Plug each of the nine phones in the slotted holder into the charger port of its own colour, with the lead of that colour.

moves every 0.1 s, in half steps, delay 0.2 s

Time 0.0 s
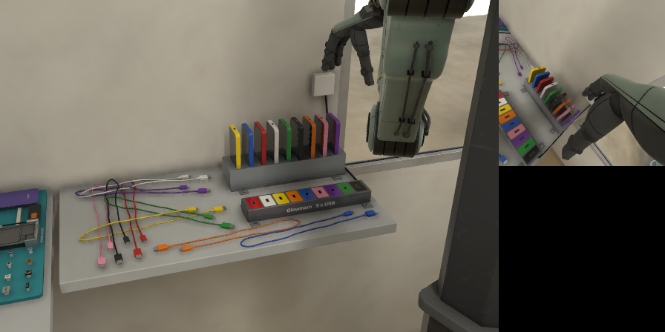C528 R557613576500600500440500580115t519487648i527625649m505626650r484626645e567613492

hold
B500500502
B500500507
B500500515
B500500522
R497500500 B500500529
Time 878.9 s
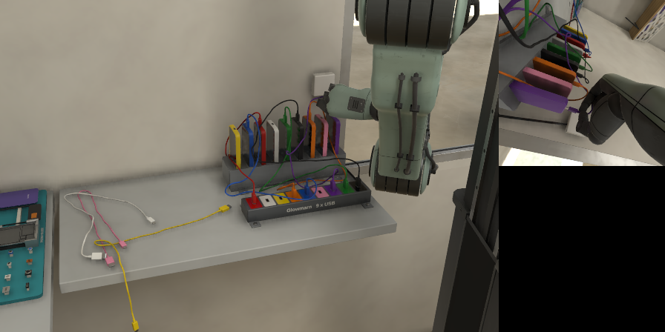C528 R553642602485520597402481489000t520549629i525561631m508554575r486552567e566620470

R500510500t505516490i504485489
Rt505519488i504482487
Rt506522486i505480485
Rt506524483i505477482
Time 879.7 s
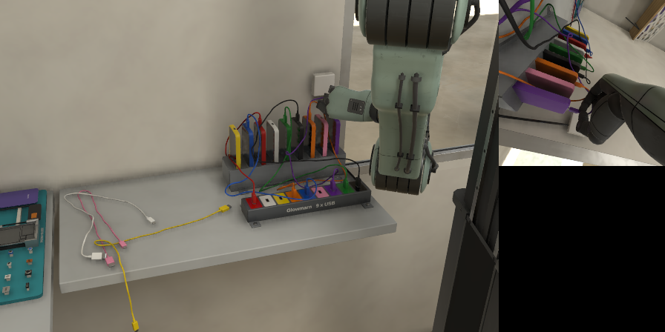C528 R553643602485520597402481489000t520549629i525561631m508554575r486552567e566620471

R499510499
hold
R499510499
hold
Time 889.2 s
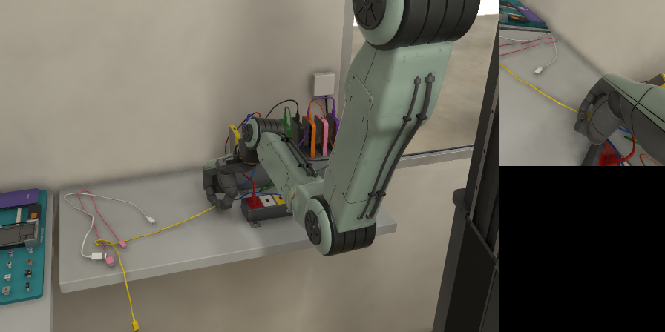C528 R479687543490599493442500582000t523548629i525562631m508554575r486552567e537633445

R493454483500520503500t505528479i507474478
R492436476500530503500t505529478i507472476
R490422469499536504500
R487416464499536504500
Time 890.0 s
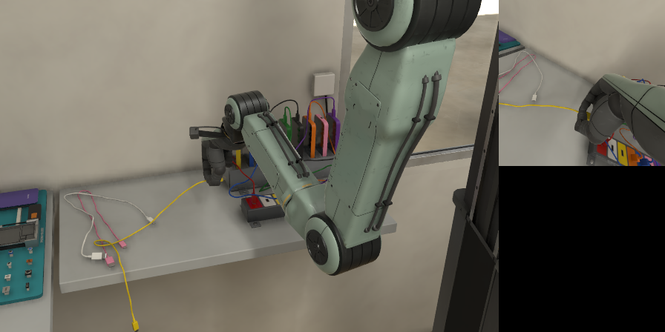C528 R475662533483599497477499597000t523549629i525562631m508554575r486552567e536635436

R481426437499518501500
R481426437499516501500
R481424440499516504500
R483422447500514506500
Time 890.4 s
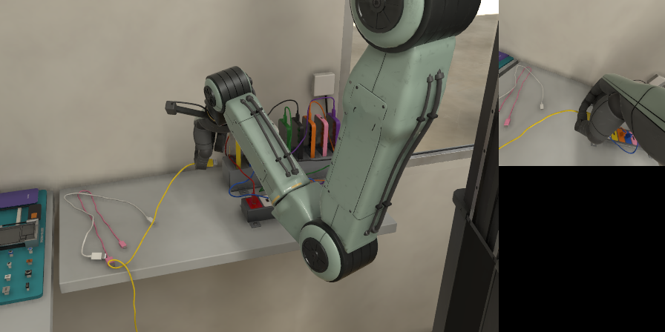C528 R471645520481598500495499600000t523549629i525562631m508554575r486552567e534635433

R483418456503510505500
R484414464508508509500
R486412471513506512500
R489416477515502513500
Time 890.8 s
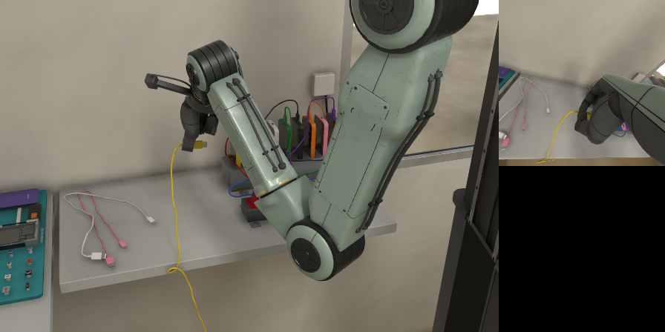C528 R467628509476597505506496600000t523549629i525562631m508554575r486552567e528634434

R490428481515502513500
R492448488513502509500
R494466492510500506500
R497480495
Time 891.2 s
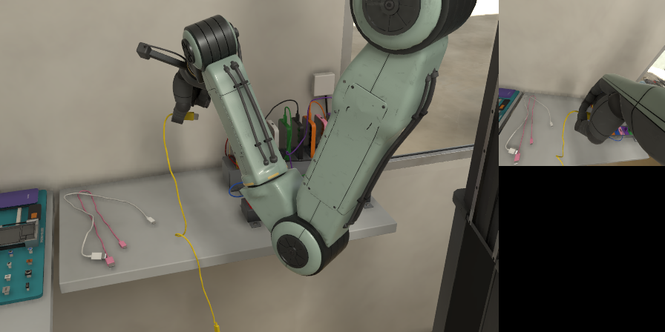C528 R465609504467593517511486598000t523549629i525562631m508554575r486552567e523633435

R499494499501500501500
Rt504526481i506475480
Rt503523484i505478483m500501498r500501498
Rt503519487i505481486m500501497
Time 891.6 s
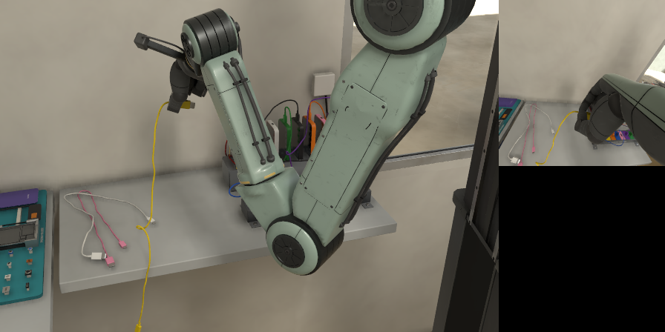C528 R464604503464591522512481598000t523549629i525562631m508554575r486552567e522633434

Rt502515491i503485490m500501498
Rm500500501r500500501
Rm500499502
Rm500499502
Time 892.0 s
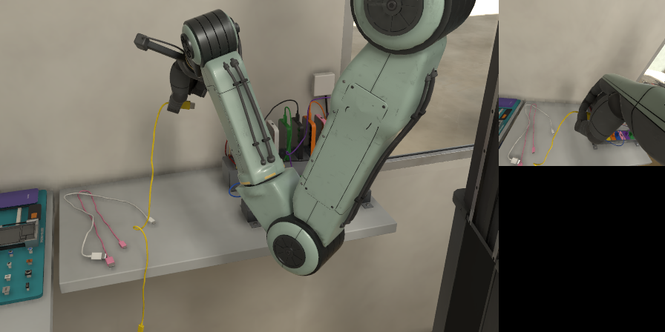C528 R464604503464591522512481598000t523548629i525562631m508555573r486552565e522633434

hold
Rm500500501r500499501
hold
hold
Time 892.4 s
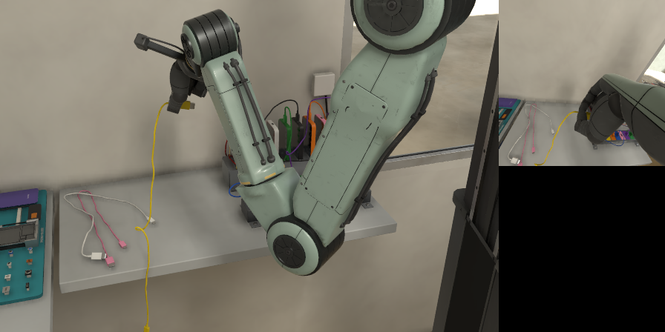C528 R464605503464591522512481598000t523548629i526562631m508554575r486553566e522633434

hold
hold
R503494505
R508488515501502501500
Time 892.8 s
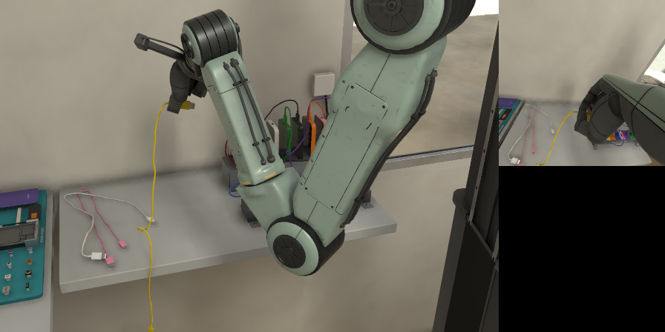C528 R464605503464591522512481598000t523548629i526562631m508554575r486552567e522633434

R513480530
R520472544501504501500
R528464559503506503500
R532458569503506505500
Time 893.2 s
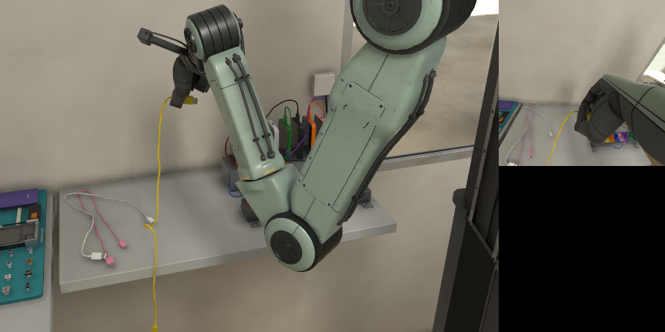C528 R465602506464590523513481597000t523548629i526562631m508554575r486552567e520632437

R536454574503506505500
R536452577504506504500
R536454577503506503500
R536460577502506504500t502517490i503484489
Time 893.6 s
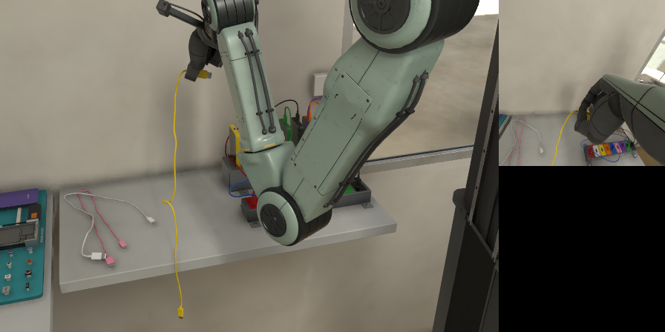C528 R472593521462589526517480596000t523548629i526562631m508554575r486552567e518627449

R539468580499506504500
R539476583496506502500
R541486587493506499500t502520487i504481486
R542494588490506499500t503522485i505479484
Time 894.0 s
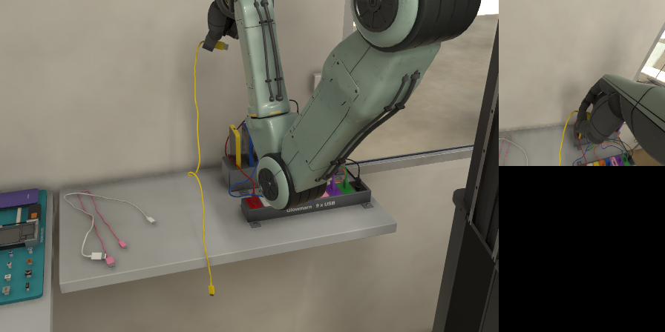C528 R480584539461588527522480596000t523548629i525562631m508555575r486552567e518620464

R542498588487508499500t504525482i506476481
R542500588487508499500t504527480i506474479
R541502587487506499500t505530477i507472476
R539502583489506498500
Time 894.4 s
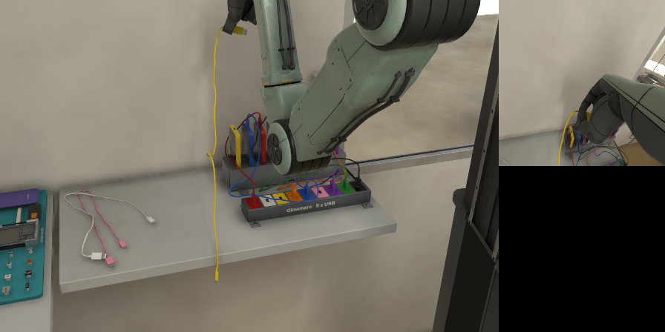C528 R489582559462590521526488596000t523548629i525562631m508554575r486552567e522612479

R534502570491506498500
R526502555493504499500
R516500539496504499500
R511500523
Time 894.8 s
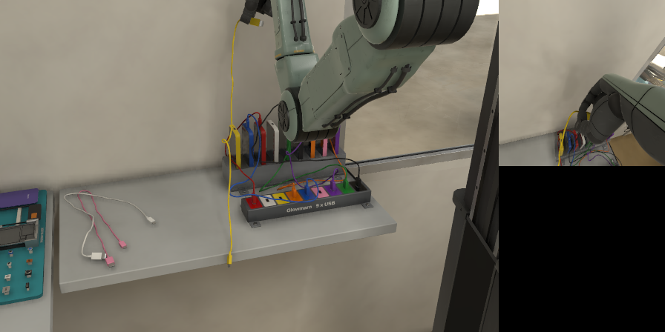C528 R498583576464592514530497595000t523548629i525562631m508554575r486552567e527602490

R502500510500502500500t505528479i507473477
R499500501t504525482i506476481m500500499r500501499
Rt503522485i505479484m500501497r500501498
Rt502518489i504483488
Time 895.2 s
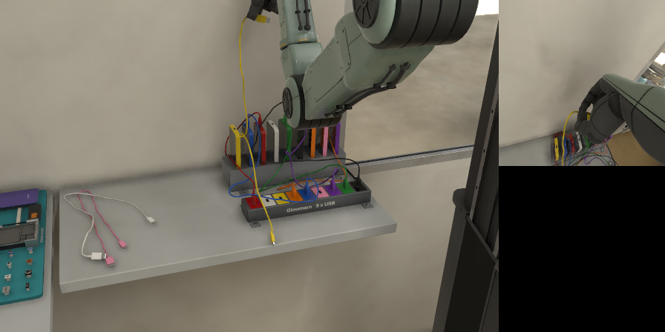C528 R501583583465593512531500595000t523548629i525562631m508554575r486552567e529599494

Rt502515491i503485490m500500499
Rm500499501r500500501
Rm500499502
hold
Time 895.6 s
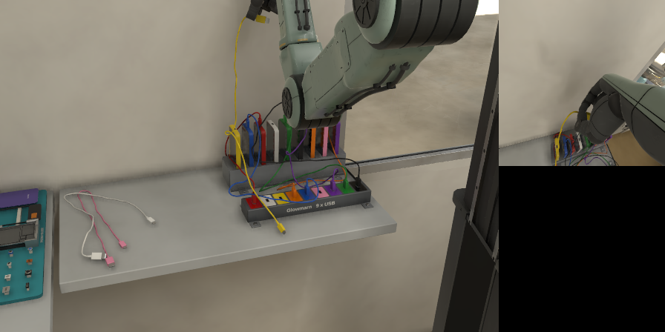C528 R501583583465593512532500595000t523548630i525562631m508555573r486552566e528599494

Rm500500502
hold
hold
hold
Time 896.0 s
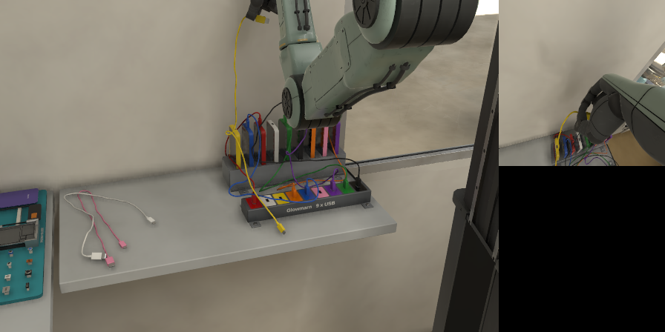C528 R501583583465593512532500595000t523548630i526562631m508554575r486552567e528599494

Rr500499501
hold
hold
hold
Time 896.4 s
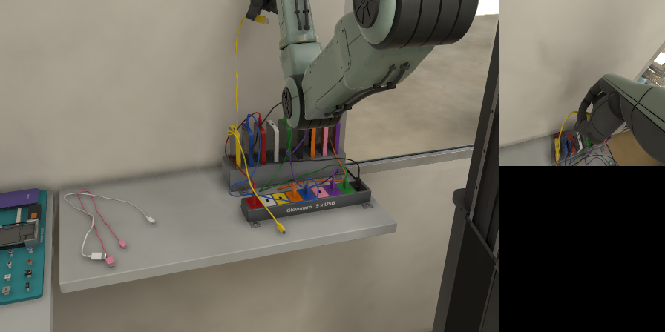C528 R501583583465593512532500595000t523548630i526562631m508554576r486552567e528599494

hold
hold
hold
hold
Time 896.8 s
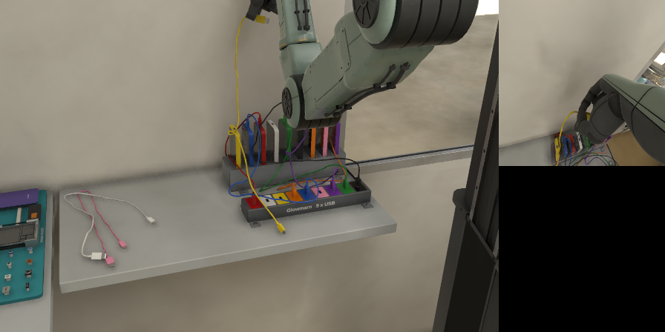C528 R501583583465593512532500595000t523548630i526562631m508554576r486552568e528599494

hold
hold
R491498495
R481496491500502500500
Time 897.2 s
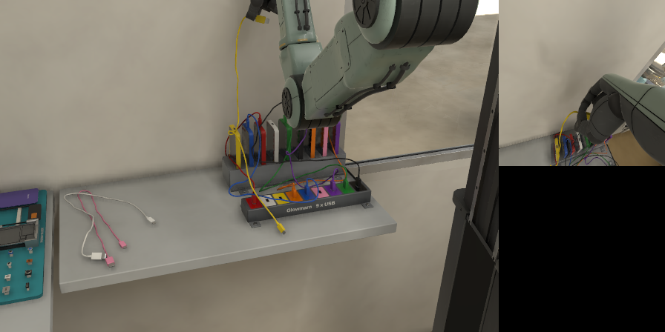C528 R501583583465593512532500595000t523548630i526562631m508554576r486552568e528599494

R464496487500504500500
R447494482500504500500
R431494476500506500500
R416494471500508500500
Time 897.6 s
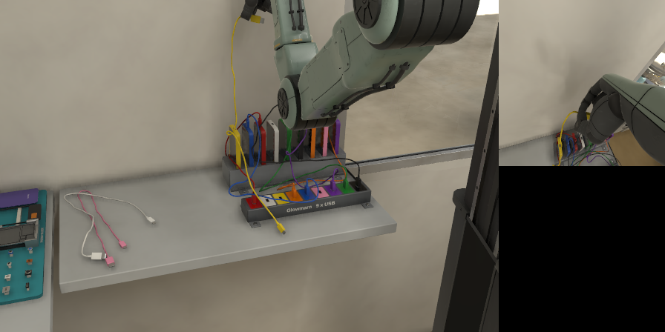C528 R497583581465593512533500594000t523548630i526562631m508554576r486552568e525599493

R409496470500508500500
R408500471499510499500t502517489i503484488
R405504474500512497500t503520487i504481486
R405506477500512497500t503523484i505478483
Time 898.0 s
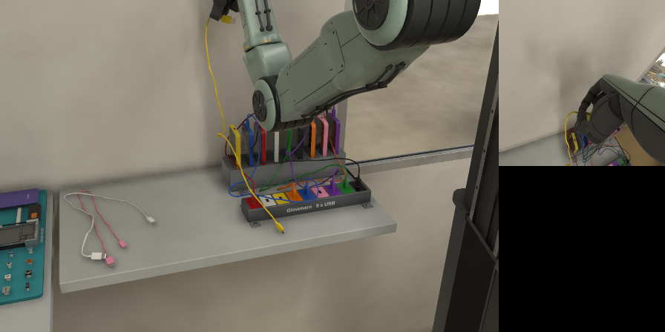C528 R479581575465593514538500592000t523548630i526562631m508554576r486552568e513598489

R407510481499514499500t504525482i506476481
R411512483499514499500t505528480i507474478
R424512486500512497500t505530477i507472475
R441510488501510499500
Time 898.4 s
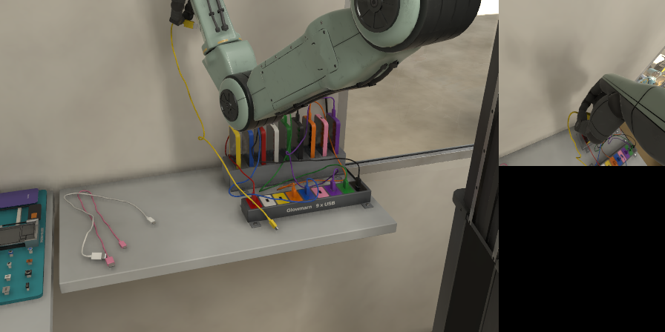C528 R458583570469593517548500588000t523548630i525562631m508554576r486552568e499594484

R460506491500506500500
R476504494500504500500
R489500498
hold
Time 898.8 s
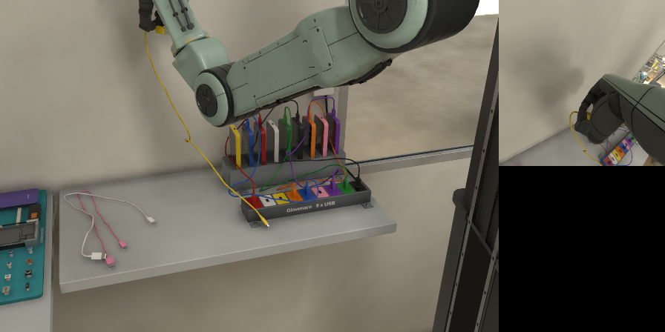C528 R444585568471594519554500584000t523549629i525562631m508554576r486552568e491590481

hold
hold
hold
hold
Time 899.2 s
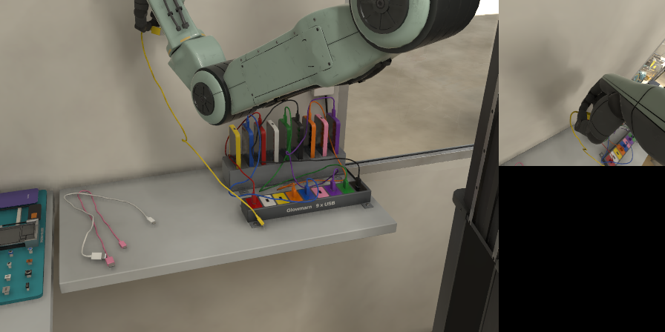C528 R443586568472594519555499584000t523549629i525562631m508554576r486552568e489589480

hold
R491500495500502500500
R478500491500504500500
R464500487500506500500
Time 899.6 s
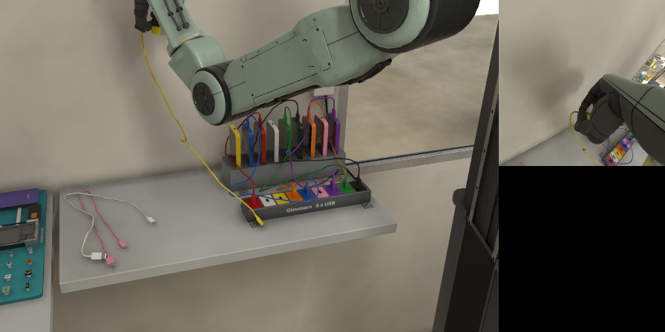C528 R443586568472594519555499584000t523549629i525562631m508554576r486552568e490589480

R449502482500508500500
R433504476500510500500
R420504472500512500500
R419508468500514500500
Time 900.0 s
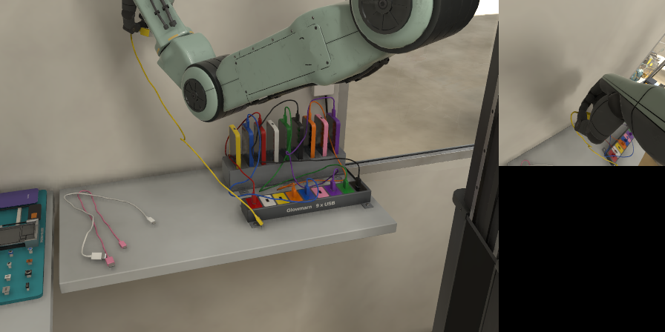C528 R435586565472594520559500581000t523549629i525562631m508554576r486552568e485586478

R429512466500516500500
R451524465499520499500
R475536465499520499500
R505548464500520500500
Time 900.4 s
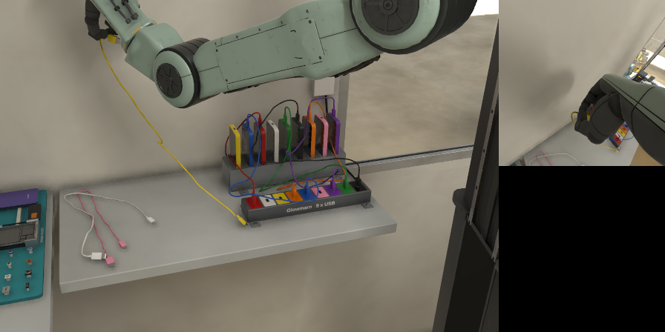C528 R418588558475594523567500574000t523549629i525562631m508554576r486552568e474577473

R529556467501518501500
R548560470503516503500
R555560471503512503500
R550552477504508501500
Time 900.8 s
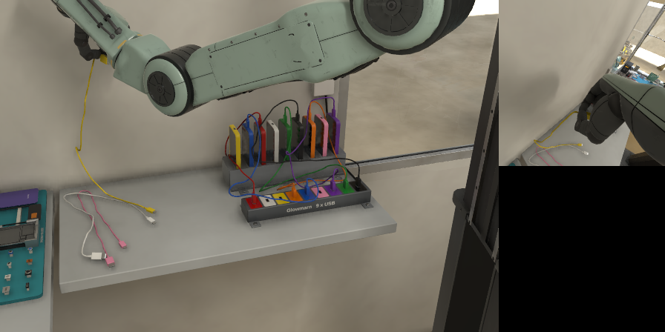C528 R418598551479594527578499563000t523549629i525562631m508554576r486552568e473582468

R540540482504506501500
R528528487
R518518492500502500500
R510508498
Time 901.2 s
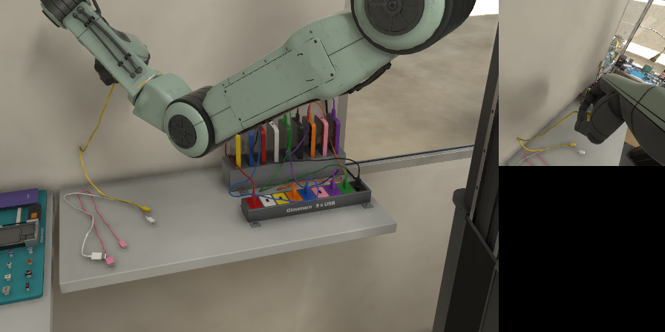C528 R429609546479593531582499557000t523549629i525562631m508554576r486552568e481597463

R503502500
hold
hold
hold
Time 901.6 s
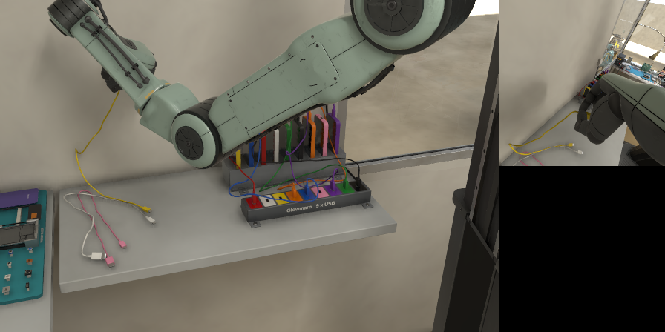C528 R431612545479592532583499556000t523549629i525562631m508554576r486552568e483600462

R504508498499502499500
R508518497
R517534496497502497500
R525548493494504498500
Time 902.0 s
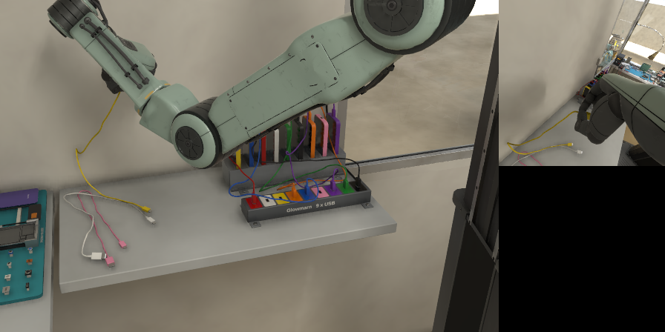C528 R432613544480593531583499556000t523549629i525562631m508554576r486552568e483600462

R532562491493506496500
R538572488493508496500
R542580483491508498500
R546584482491510498500t505528479i507473477
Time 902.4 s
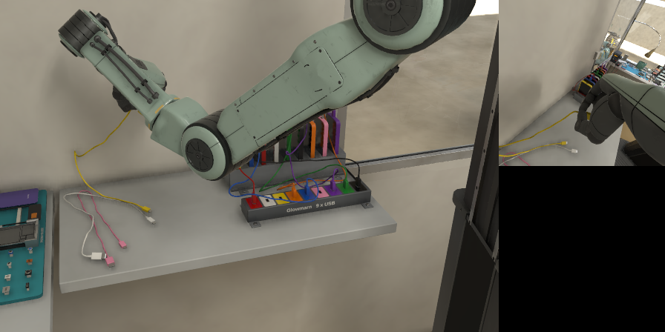C528 R438625543483595528585499553000t523549629i525562631m508554576r486552568e487605460

R549582482493512496500t504525482i506476481m500500498r500501498
R548580479493512496500t503522485i505479484m500501497r500501497
R551578476493512499500t502518489i504483488
R552576474493512499500t502515491i503485490r500501500
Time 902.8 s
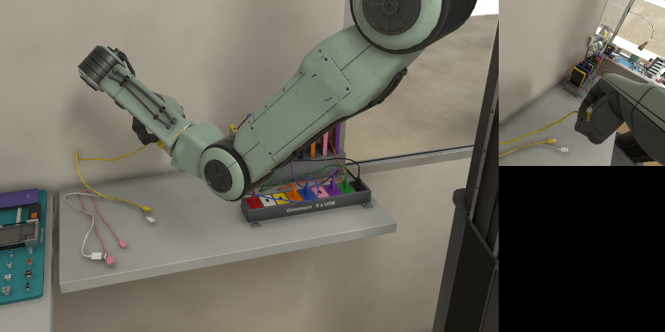C528 R449644538487596523589501546000t523548629i525562631m508554575r486552567e495612457

R552574474494514498500m500499501r500500501
R548572476494516498500m500499502
R544570475494516498500i503485489r500499501
R541566475494516498500
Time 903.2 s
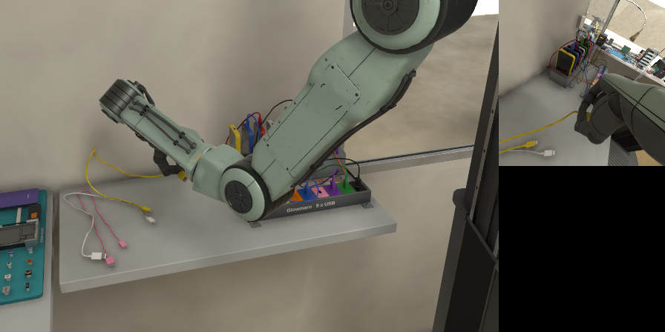C528 R460661533490597520593502536000t523548630i526562632m508555573r486553566e503620453

R538562478493516496500m500500501
R534558480493514496500
R530554481494514498500t503519488i504482487
R526550483494512498500t502516490i503485489
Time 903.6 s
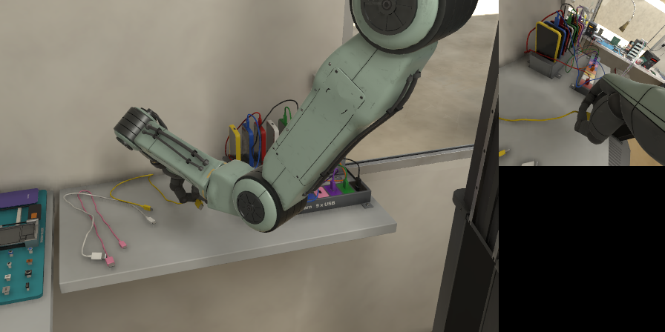C528 R469676527495599516597501524000t523548630i525562631m508554575r486552567e508623450

R519544485496508499500
R515538489496506499500
R508530494
R504522498499502499500
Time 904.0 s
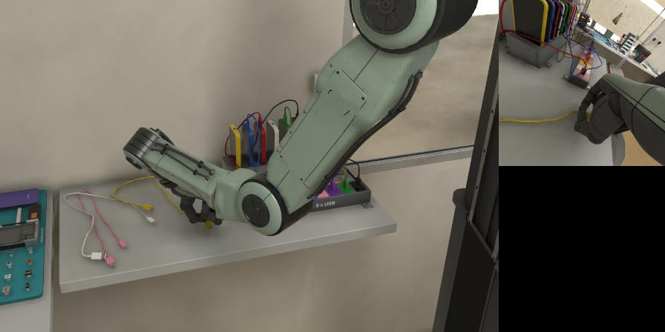C528 R475687524497599513599500516000t523548630i526562631m508554575r486552567e510624449

R501514499
R501508499
R501504499
hold
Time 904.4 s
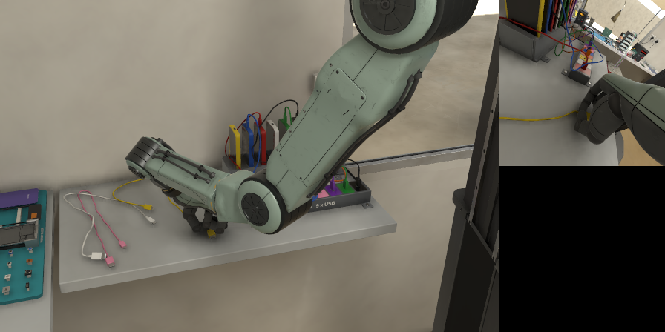C528 R476691523498599512599500515000t523548630i526562631m508554575r486552567e510624450

hold
hold
hold
hold
